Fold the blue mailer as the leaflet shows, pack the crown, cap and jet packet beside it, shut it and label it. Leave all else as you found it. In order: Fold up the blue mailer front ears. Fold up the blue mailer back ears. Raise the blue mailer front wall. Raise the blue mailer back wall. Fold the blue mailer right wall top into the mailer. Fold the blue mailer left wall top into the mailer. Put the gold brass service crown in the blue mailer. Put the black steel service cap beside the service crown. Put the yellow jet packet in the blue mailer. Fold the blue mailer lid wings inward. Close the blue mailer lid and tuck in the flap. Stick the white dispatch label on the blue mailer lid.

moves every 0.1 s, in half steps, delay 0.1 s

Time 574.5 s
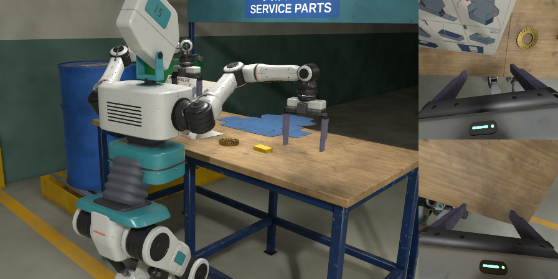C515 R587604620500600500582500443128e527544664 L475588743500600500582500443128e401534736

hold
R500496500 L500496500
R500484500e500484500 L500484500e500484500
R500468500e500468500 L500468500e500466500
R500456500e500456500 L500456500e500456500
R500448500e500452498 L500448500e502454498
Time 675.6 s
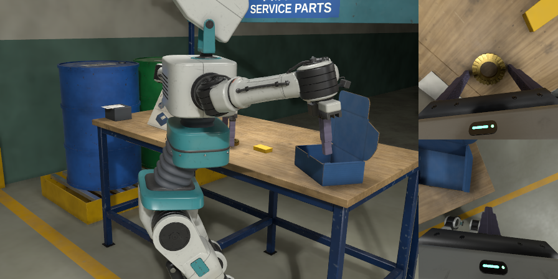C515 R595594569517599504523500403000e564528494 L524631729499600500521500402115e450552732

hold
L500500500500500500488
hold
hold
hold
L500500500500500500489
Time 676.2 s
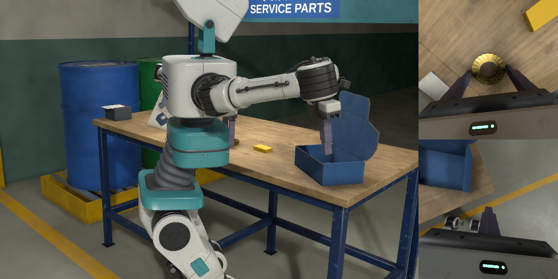C515 R595594569517599504523500403000e564528494 L524631729499600500521500402103e450552732

hold
hold
hold
L500500500500500500490
L500500500500500500490
L500500500500500500490
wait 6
L504464496e496508498
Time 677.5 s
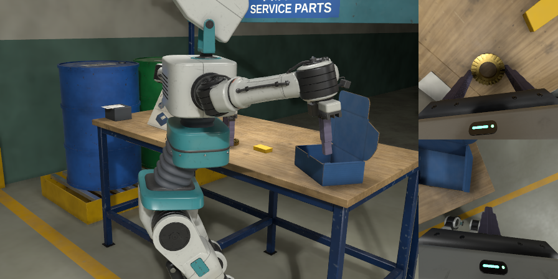C515 R595594569517599504523500403000e564528494 L524631729499600500521500402095e450552732

L509430487e502510500
L530430462
L553450435
L564464421
L566470416
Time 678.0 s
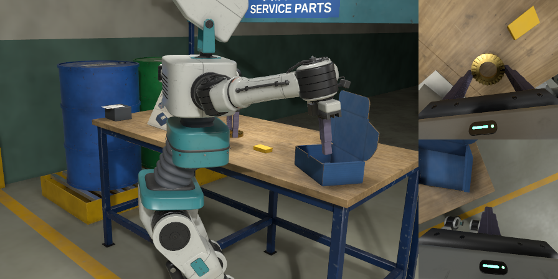C515 R595594569517599504523500403000e564528494 L532617719499600500521501402095e461549736

L564474417
L566474418
L566474418
L564472417e606460492
L564472417500498498500e605458482
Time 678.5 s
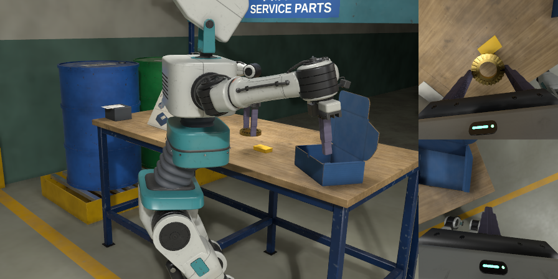C515 R595594569517599504523500403000e564528494 L549611697499600500521501402095e491538738

L564474419e605460473
L566476418e600462465
L566478416
L566484416
L566492416
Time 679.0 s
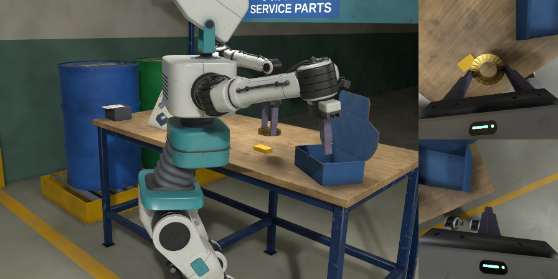C515 R595594569517598504523500403000e564528494 L567604674499600501522501402095e519529727

L568496416498500498500
L568498414e579490432
L566500416e574492426
L566500416e568498422
L566500416e562502419
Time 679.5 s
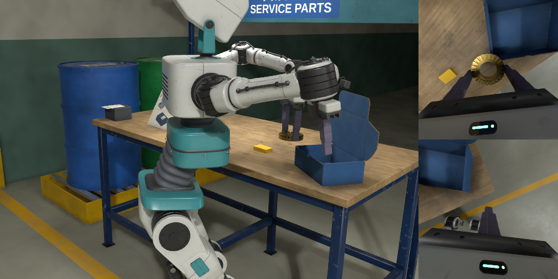C515 R595594569517598504523500403000e564528494 L585604651499600500522501402095e541527707

L568500416500498498500e558506413
L568498416e551508409
L568500418e545510404
L568500418e537514400
L562500425e529514400
